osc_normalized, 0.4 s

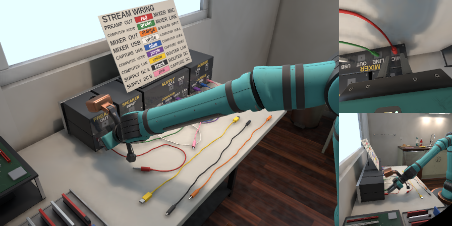R 870 254 58, 76 0 -65, -3 100 -4, 25. Camera 201 656 677, 56 -62 -56, -74 -67 0

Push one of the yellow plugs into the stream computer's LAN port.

[-0.199, 0.005, 0.131, 0.000, 0.080, 0.276, 0.45]
